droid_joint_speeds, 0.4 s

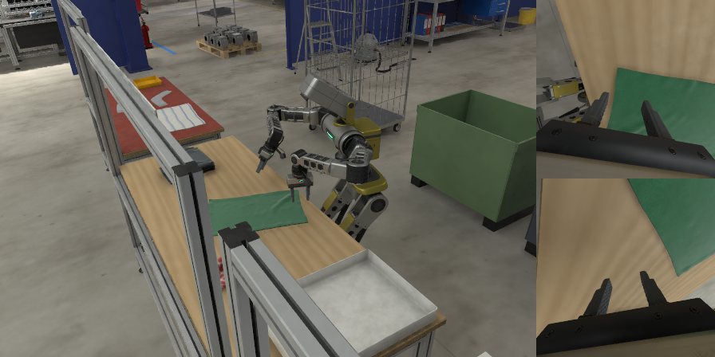R joints 87 39 -88 120 -119 89 -65, 451 -122 895, 45 -5 -89, 50 84 21, 50. L joints 119 64 -115 128 -80 84 -36, 342 243 917, 1 0 -100, 99 -12 0, 57. Torso joints 336. Base. Camera 785 1776 1977, -17 -84 -51, -97 23 -6

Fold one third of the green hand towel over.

[0.01, -0.38, 0.07, -0.03, 0.32, 0.33, 0.94, 0.58, -0.01, 0.01, -0.01, 0.01, -0.02, -0.01, 0.00, 0.52, -0.002, 0.000, 0.000, 0.000]
